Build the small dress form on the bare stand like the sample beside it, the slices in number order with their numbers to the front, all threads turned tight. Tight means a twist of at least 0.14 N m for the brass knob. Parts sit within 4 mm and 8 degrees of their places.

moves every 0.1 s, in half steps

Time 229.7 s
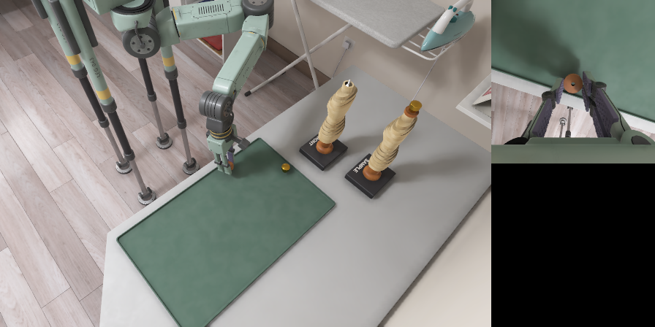C555 R495721403512599494452500412032e516646492

R537410525500504500500
R546410532502506501500e481468553
R559414538502506501500
R564422542500506500500
R572424548500508500500
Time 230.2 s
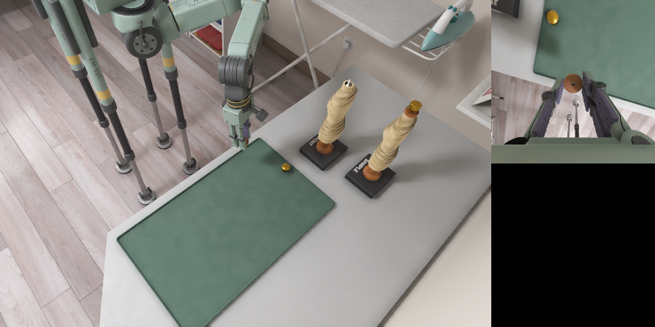C555 R507698412511599493448500415032e511638506

R573430549500508500500
R578432550501508498500
R578434550501508498500
R576432549503508500500
R576430546502508501500
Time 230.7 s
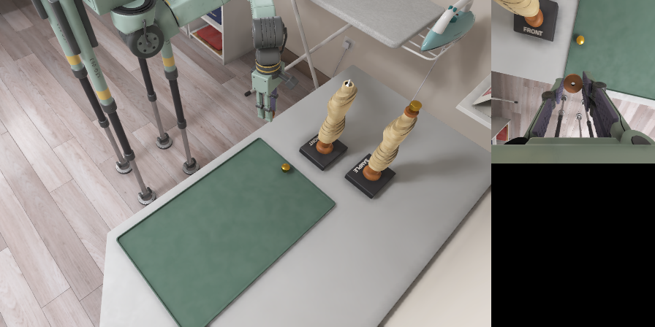C555 R526681424510599492442500419032e505634517

R575426540500510500500
R573422536501512498500
R565416526501514498500
R563408516501516498500
R562412501501516498500
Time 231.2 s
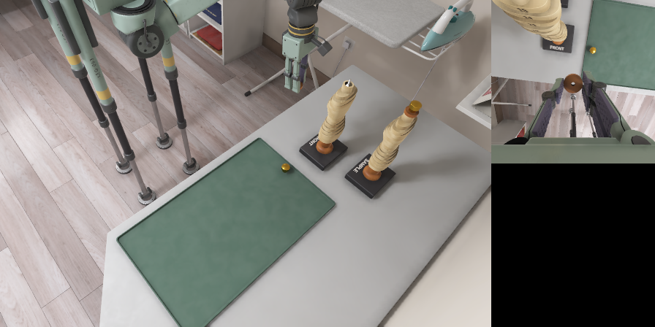C555 R544660432509599491433500426032e503628516

R566416489500516497500
R579436477500514497500
R593456472500510497500
R593482472501506498500
R585496473
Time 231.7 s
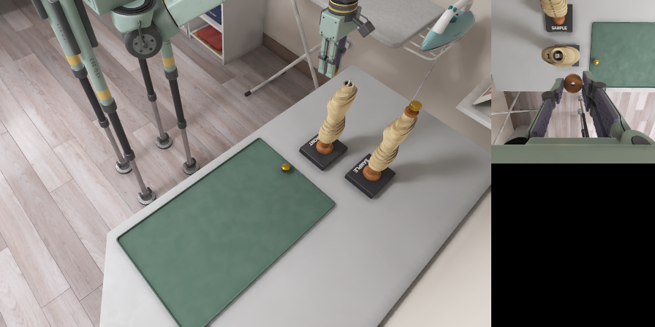C555 R565645428508599490425499434032e508622497

R567504480
R548504486
R528504493500500497500
R514504495
R505502496
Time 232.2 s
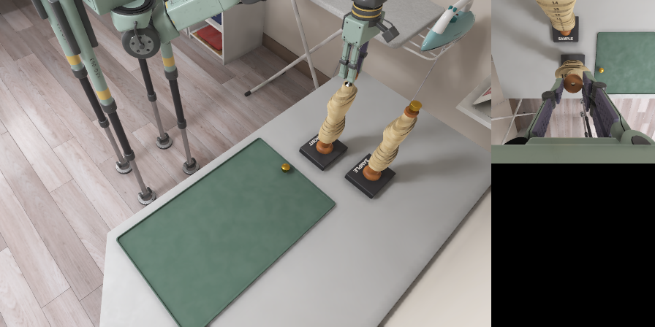C555 R575645424509599490425500434032e510622486

hold
hold
hold
R500506503
R500510503
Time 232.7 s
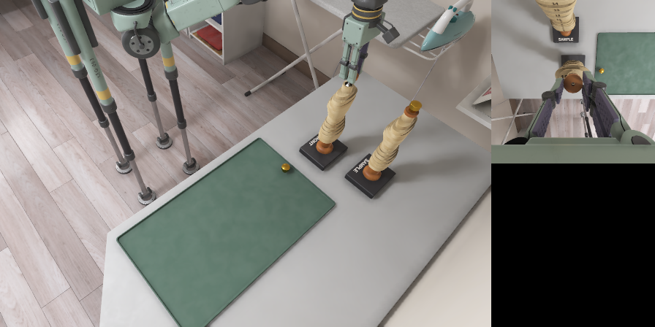C555 R576646424509599490425500434032e510622486

R500518503
R500522500
R500524500
R500520500
R499514502
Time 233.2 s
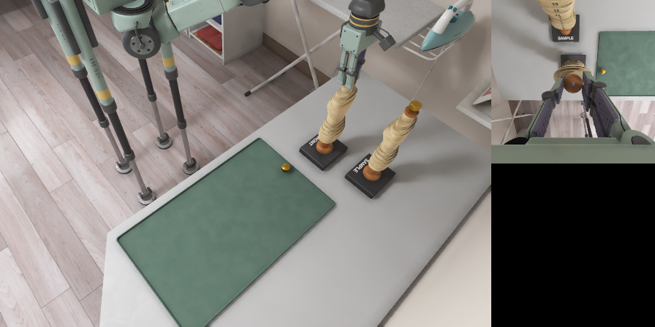C555 R576651424509599490425500434032e511625489

R500508500500500500513
R500504500
hold
hold
hold
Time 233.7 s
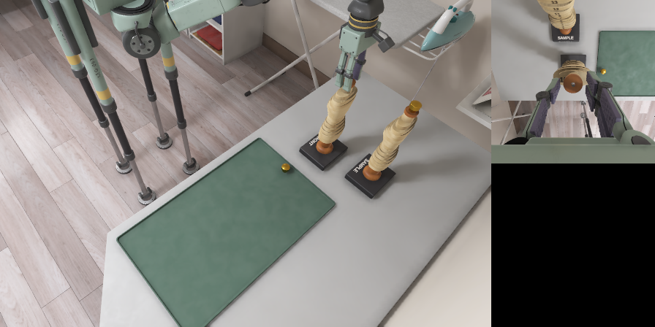C555 R576652425509599490425500434046e511626490

hold
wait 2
R497480498
R488464496500498500500
R458466494502494501500
R429486495503490502500
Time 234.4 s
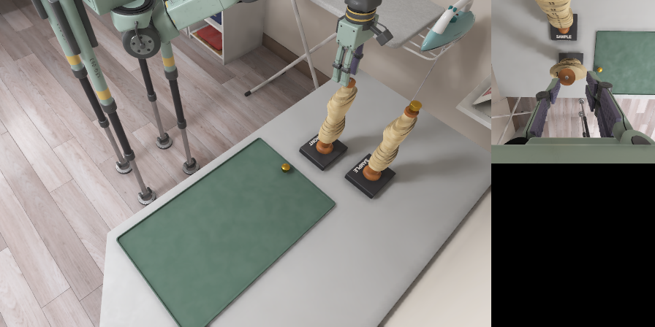C555 R570647424509599491427500432046e510623489

R409516492504486505500
R404542492504484505496e498518550
R411566486505484506500e502528541
R423580480505484506500
R437592474502484507500
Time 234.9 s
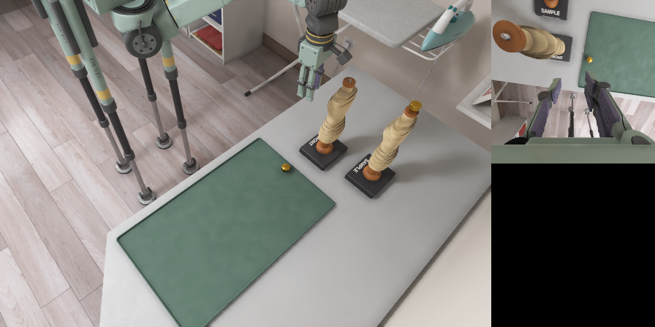C555 R548660420506600496437501423042e509626500

R451602469502486507500
R468604466502488507500
R480606463504488505500
R488606462502488504500
R495606464500490503500
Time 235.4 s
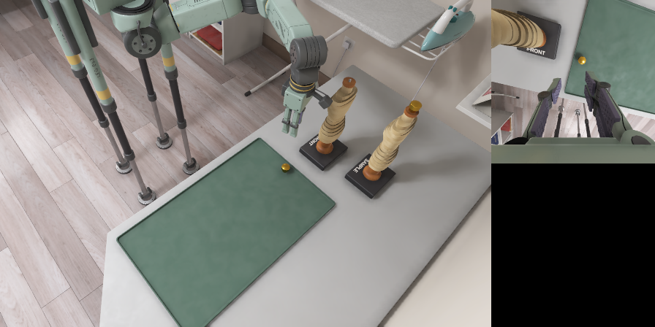C555 R542687411502600499446501416042e513637498

R496608465500490503500
R497608468500490503500
R497598473500492503500
R497584480
R499564487500498500500
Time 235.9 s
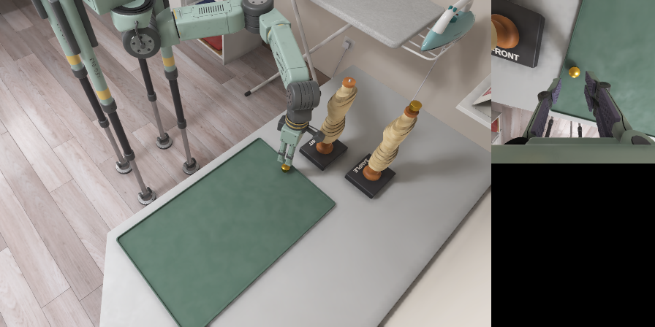C555 R541712404500600500451500413042e516649491

R499546494500498500500
R501526498
R500514500
hold
hold
hold
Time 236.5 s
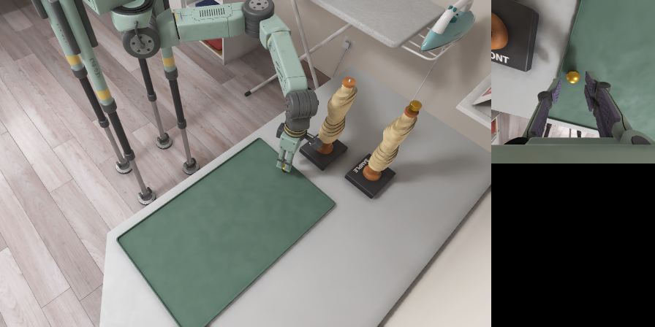C555 R541717404500600500452500412042e517652490

R500512500
R501526498
R501538498
R501538498
R500532500
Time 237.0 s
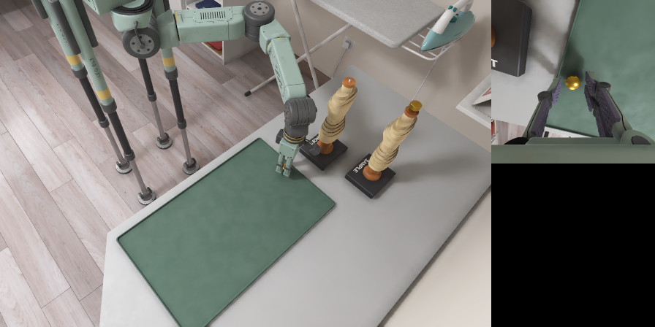C555 R541725403500600500452500412042e517655490

R500520500
R500512500
R500506500
R500504500
R500502500500500500477
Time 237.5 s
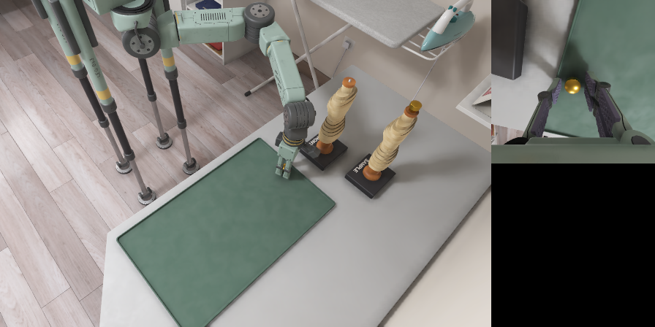C555 R541727403500600500452500412042e517657490

hold
hold
hold
hold
hold
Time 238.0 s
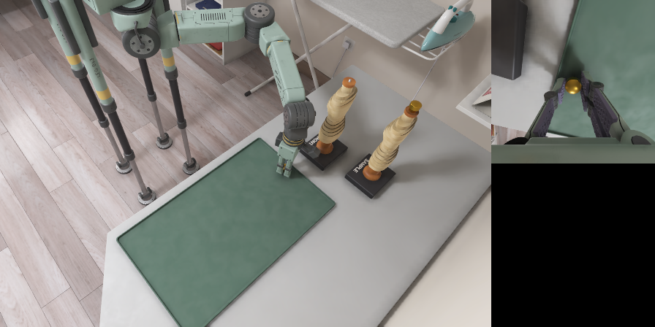C555 R541727403500600500452500412027e517657490

hold
hold
R500476500500498500500
R503448500500496500500e499480502
R508414503500490500500e498464503
R511396508500484500500e495452506
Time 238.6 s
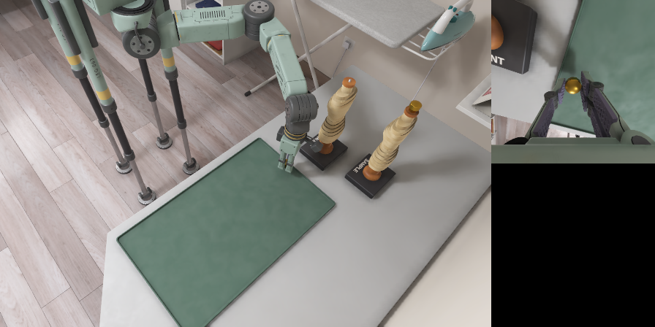C555 R542718403500600500455500411027e517653490

R519380514500472500500
R523372519500462500500
R529366524500454500500
R531370525500448500500
R534374528502440501500
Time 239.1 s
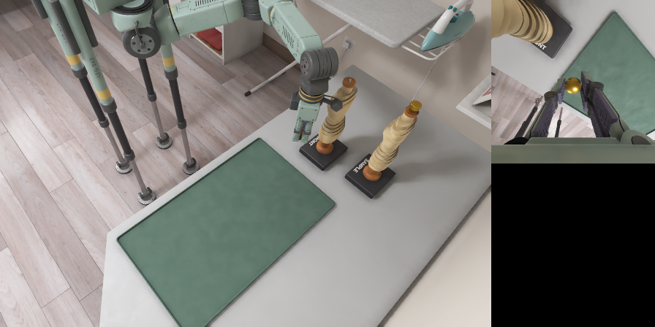C555 R548686409500600500487500401027e514636492

R537374530502434501500
R533388527500432500500
R529398524501428498500
R523416519501426498500
R521430515500426500500
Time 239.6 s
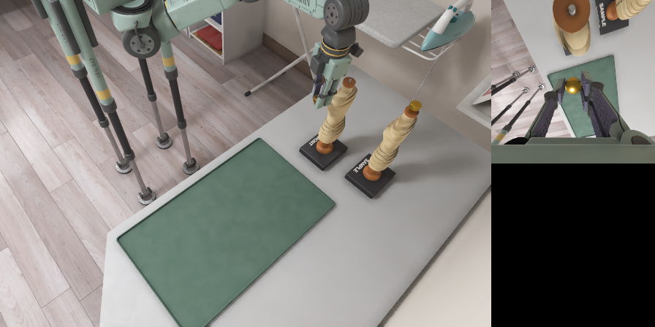C555 R556658415500600500547500412027e509621488

R516444512500426500500
R513454509500426500500
R508464506501426498500
R506472505500426500500
R508478503500428500500
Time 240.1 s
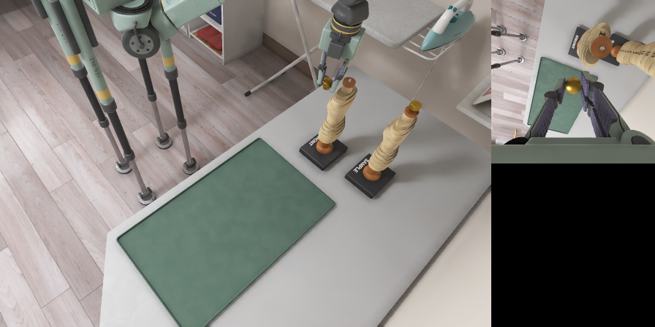C555 R559647417500600500591500459027e506614485

R511482506500428500500
R518484506500428500500
R529486511500428500500
R544492518500436500500
R559498524500446500500
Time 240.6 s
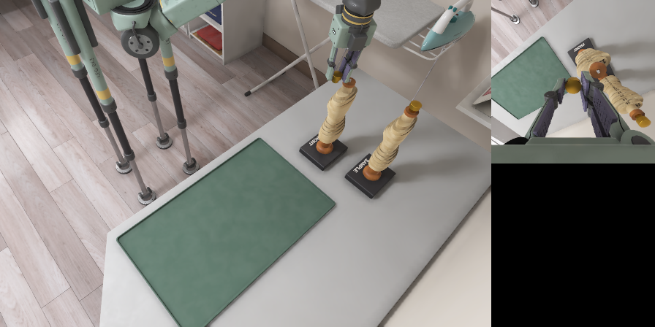C555 R565643420500600500598501520027e505611480

R559504524501466498500
R550506520501484498500
R529506511
R515504506
R506500502
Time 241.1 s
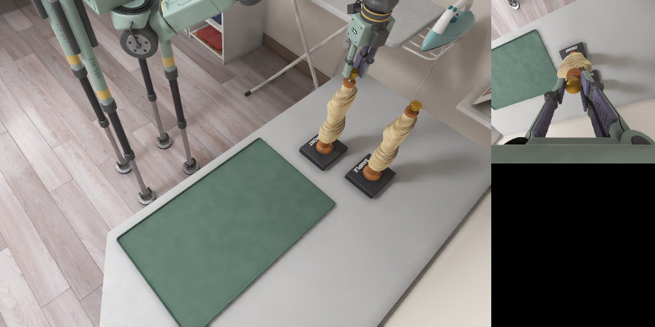C555 R576644424500600500593500536027e507615473

R503498500500500500500
hold
hold
hold
R498502503
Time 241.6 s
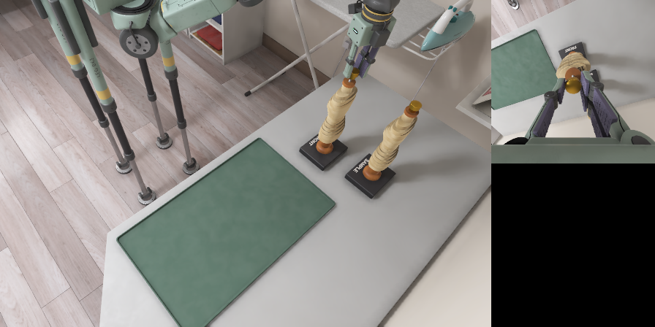C555 R576644424500600500593500536027e507615472

R496506505
R496508505
R499508502
R500508500
R500506500
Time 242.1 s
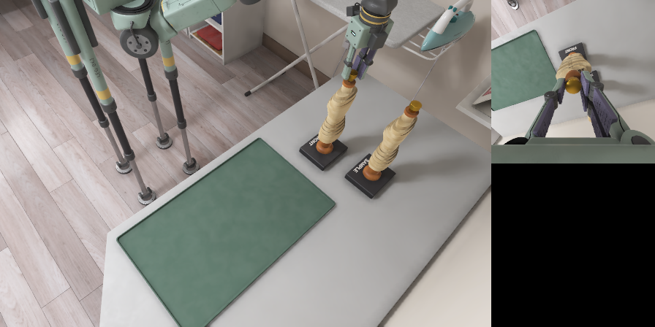C555 R576646425500600500593500536027e507615475

R500504500
R500504500
hold
hold
hold
R498502499500530500500
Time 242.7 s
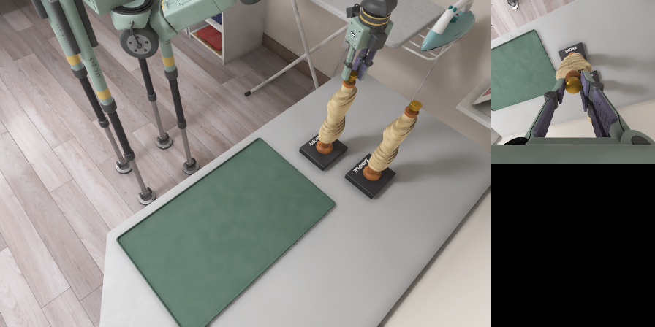C555 R576647425500600500594500535027e507615475

R498502499500564500500
R498502499500594500500
R497502500500608500500
R497502500500614500500
R497502500499618502500
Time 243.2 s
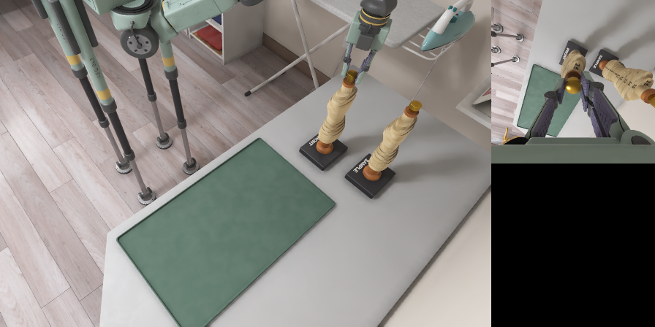C555 R576647425500600500587500451027e508616476

R497502500500616503500
R496502499502618501500
R496502499502618501500
R496502499500618503500
R496502499500618503500
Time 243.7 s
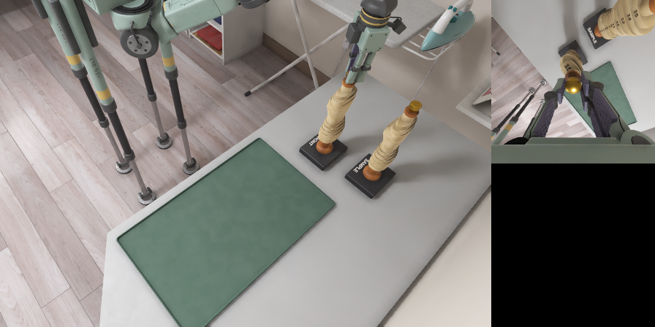C555 R576647424500600500505500400027e509618475

R496502502500620503500
R496502502500620503500
R497502500500616500500
R497502500500616500500
R496502502500618503500
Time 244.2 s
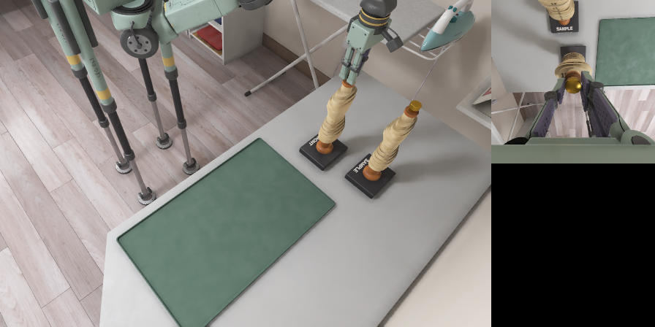C555 R576647424501600500416500445027e509620476

R496502502500616503500
R498502503500616503500
R498502503502618501500
R498502503502616501500
R498502503502616501500
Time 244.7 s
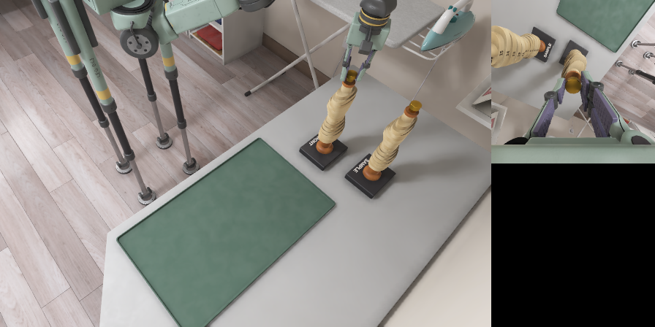C555 R576647424500600500409500542027e510621476

R499500504502618501500
R499500504502616501500
R499500504502618501500
R499500504502618501500
R499500504502614501500
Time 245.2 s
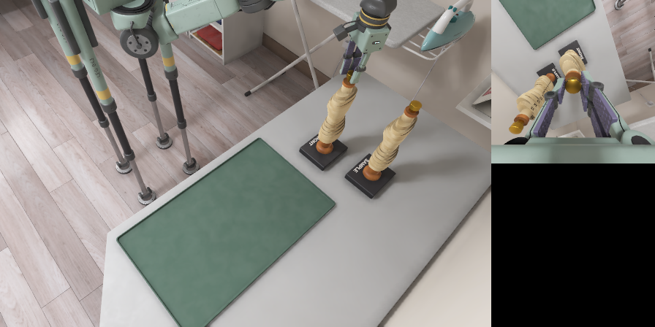C555 R576647424500600500488500599027e511622475

R499500504502602501500
R500500503502586501500
R500500503500560500500
R500500503500534500511
R499500502500516500500
